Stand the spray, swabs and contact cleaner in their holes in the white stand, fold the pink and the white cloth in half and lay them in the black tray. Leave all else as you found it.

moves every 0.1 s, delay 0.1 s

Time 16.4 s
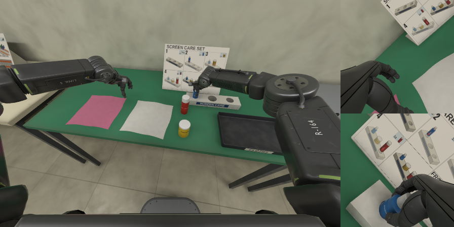C548 R543613396500600500500500600027t513519604i520558605m505559605r491535547l482535543e579547310 L444592375500600501486501401063t513498605i520423605m505423605r491466556l482467550e397534291 E500549

R501504498
R500499499
R500499499
hold
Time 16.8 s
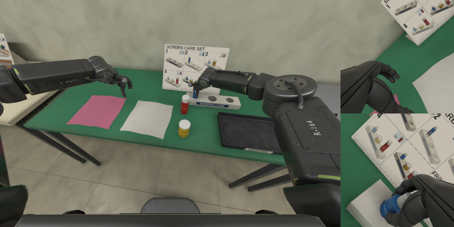C548 R543613397500600501500499600027t513519604i520558605m505559605r491535547l482535543e579547310 L444592375500600501486501401063t513498605i520423605m505423605r491466556l482467550e397534291 E500549

hold
hold
hold
R501498498t502514497i499492498m500493498r500501500
R501496498t501505499i500497499m500497499
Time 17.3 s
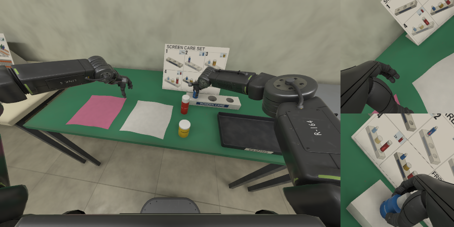C548 R543613397500600500500500600027t513519604i520558605m505559605r491535547l482535543e579547310 L444592375500600501486501401063t513498605i520423605m505423605r491466556l482467550e397534291 E500549

R501490498t500499500i500501500m500501500r500499500
R500482499r500499500
R500469499t500499500i500502500m500502500
R500458498t500499500i500502500m500502500
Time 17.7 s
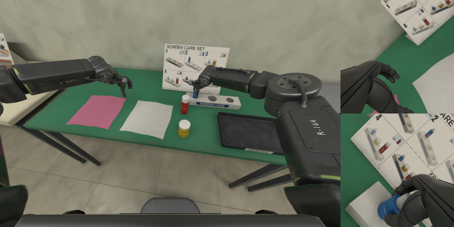C548 R543610396500600500500500600031t513517604i520560605m505560605r491535547l482535543e579546309 L444592375500600501486501401063t513498605i520423605m505423605r491466556l482467550e397534291 E500549

R499452494t500495500i500506500m500505500r500500501l500500501
R497453489500499500500t499490500i500511500m500510500r500498502l500499503e507475494
R493463478500498500500t499486500i500515500m500515500r500499505e512474491
R489475466t500483500i499515500m500517500r500500503l501498504
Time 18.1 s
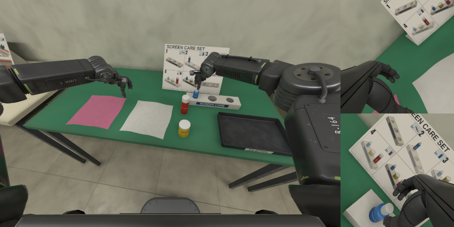C548 R542595395500600501500499600046t513510604i520568605m506568605r492534549l481534545e582539308 L444592375500600501486501401063t513498605i520423605m505423605r491466556l482467550e397534291 E500549

R484486454499497500500t500485500i499512501m500515500r500501504l500500503
R481494446499496500500r500500504
R479498441499496500500i500505500r500501503l500500501
R478500438499496500500i500503499r500500502l500500501e517488487
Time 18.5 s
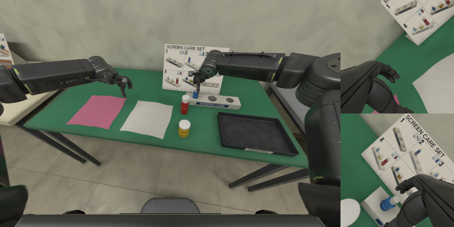C548 R537590380500600501496499600079t513493604i520583606m506585605r492534554l481534548e589531303 L444592375500600501486501401063t513498605i520423605m505423605r491466556l482467550e397534291 E500549

R477502437499496500500e514489488
R477503437499495500500e510492491
R477505437499495500500l501500501e508494493
R477505438499496501500l501499501e505495495
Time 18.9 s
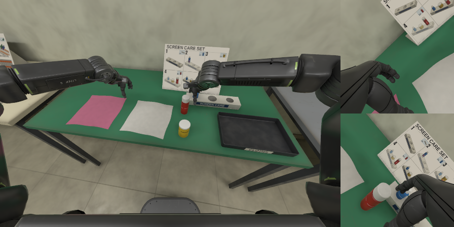C548 R529591360501600501492499600079t513493604i520583606m506586605r492534555l481534549e594528299 L444592375500600501486501401063t513498605i520423605m505423605r491466556l482467550e397534291 E500549

R478506440499496501500e501496498
R480508444499496500500e498498501
R483514453e495503505
R487521462499497500500e493508507
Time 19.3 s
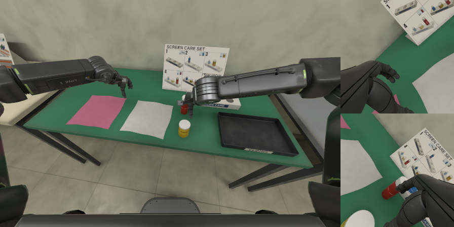C548 R522593341500600501487499599079t513493604i520583606m506586605r492534555l482533550e595526298 L444592375500600501486501401063t513498605i520423605m505423605r491466556l482467550e397534291 E500549

R491525476
R495523487
R498515494
hold
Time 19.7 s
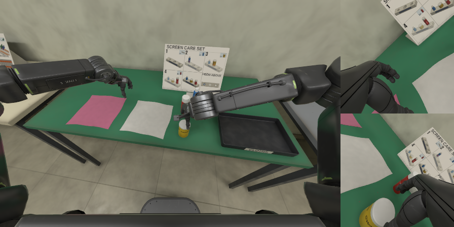C548 R519600333500600500485500599079t513493604i520583606m506586605r492534555l482533550e593529300 L444592375500600501486501401063t513498605i520423605m505423605r491466556l482467550e397534291 E500549

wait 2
R501500499
hold
R501503500t500505500i500499499m500495500
R500509500i500499499
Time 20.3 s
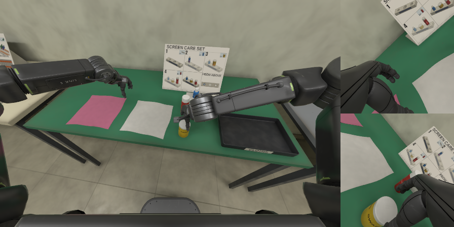C548 R519602333500600500485500599079t513493604i520583606m506586605r492534555l482533550e593530301 L444592375500600501486501401063t513498605i520423605m505423605r491466556l482467550e397534291 E500549

R500518500t500505500i500500499m500495500
R500526500t500504500i501503498m500495500
R500528500t500505500i501503498m500495500
R500524499t500505500i501505498m500495500e495514506
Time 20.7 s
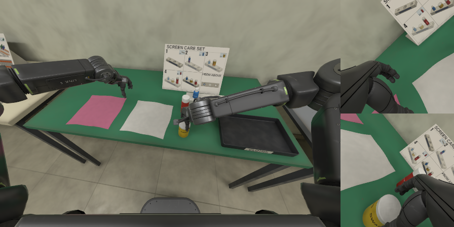C548 R519606333500600500485500599068t513499605i519579607m506580605r492534555l482533550e593533302 L444592375500600501486501401063t513498605i520423605m505423605r491466556l482467550e397534291 E500549

R501517499t500505500i500508498m500495500
Rt500505500m500495500
Rt500505500m500495500
Rt500504500m500495500
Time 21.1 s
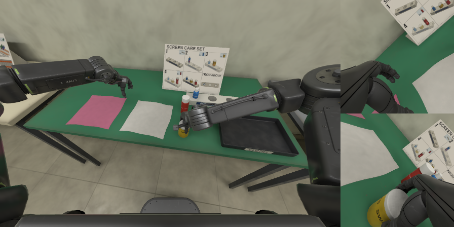C548 R519613333500600500485500599062t513505605i520585606m505573605r492534555l482533550e591538303 L444592375500600501486501401063t513498605i520423605m505423605r491466556l482467550e397534291 E500549

R500500499500501500500t500504500m500495500
Rt500502500i500499500m500499500
Rt500510499i500495501m500496499r500500499l500500499
Rt501517498i500492502m500493498r500500497l500500498
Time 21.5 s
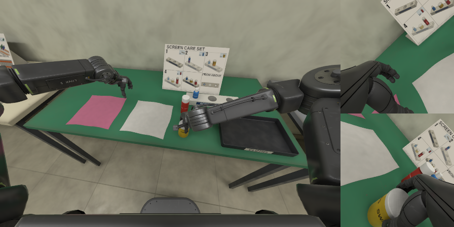C548 R519614333500600500486500599059t513507605i520586605m505570605r492534555l482533550e591538303 L444592375500600501486501401063t513498605i520423605m505423605r491466556l482467550e397534291 E500549

Rt501518498i500493502m500491498l501500498
Rt501517498i500493501m500488498l501500498
Rt500515498m500486498r500500498l501501498
R501500500t500516498r500500498
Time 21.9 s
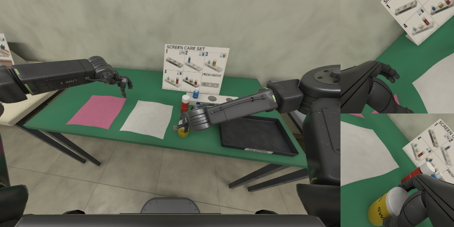C548 R519614333500600500486500599051t513511604i520578607m506572605r492534553l483533548e591538304 L444592375500600501486501401063t513498605i520423605m505423605r491466556l482467550e397534291 E500549

Rr500500498l500500498
Rr500500498l500500498
R500500500
Rt499515498r500501498l500501498
hold
R501498499
R501491499
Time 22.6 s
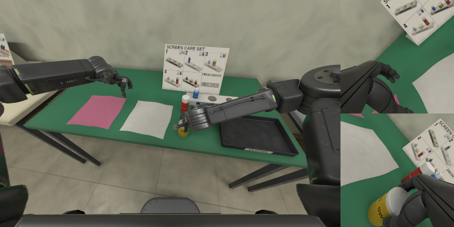C548 R519614334500600500486500599050t513511604i520575607m506572605r492534548l482534544e591538304 L444592375500600501486501401063t513498605i520423605m505423605r491466556l482467550e397534292 E500549

R502482501r500501499l500501499
R507471507
R514466515501501500500e513479487
R524471526500502500500e519483484
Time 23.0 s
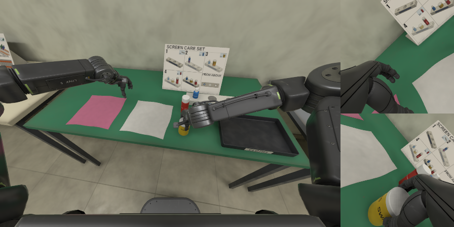C548 R520609334500600500486500599050t513511604i520575607m506572605r492535548l482535543e593535302 L444593375500600501486501401063t513498605i520423605m505423605r491466556l482467550e397534291 E500549

R532479536500503500500e520490484
R539486544500503500500e520497485
R543489548501504500500e517499487
R545490550501504500500e513500490
